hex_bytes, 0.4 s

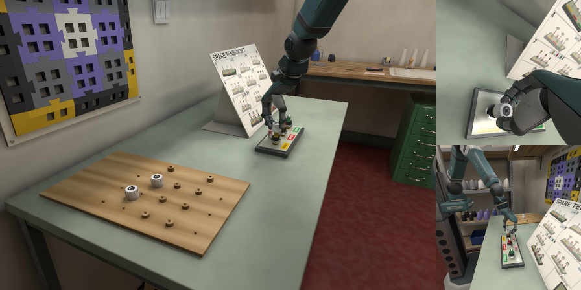R 174 292 772, 18 96 -19, -47 26 84, 21, tips 12 28 124, 24 65 125, 6 64 125. Base. Camera 375, 0 42 91, 100 0 0

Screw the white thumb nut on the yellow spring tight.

7FC7FC8007FC90B988F0380080080080680C809800800800800800800
